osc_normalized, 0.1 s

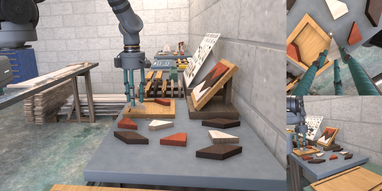R 547 276 71, -1 0 -100, -37 -93 0, 47. Base. Camera 385 -559 338, 22 93 -28, 97 -25 -4

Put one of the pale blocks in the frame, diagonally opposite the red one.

[0.010, 0.040, -0.009, 0.003, -0.001, 0.109, 0.34, 0.000, 0.000, 0.000]
